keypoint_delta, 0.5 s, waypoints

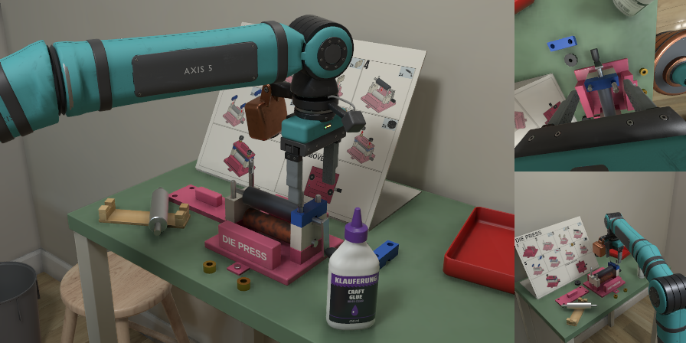R 86 436 918, 0 100 0, -65 0 -76, 82. Camera 578, 0 41 91, 100 1 0

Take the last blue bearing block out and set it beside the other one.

R496545500500499500500499500
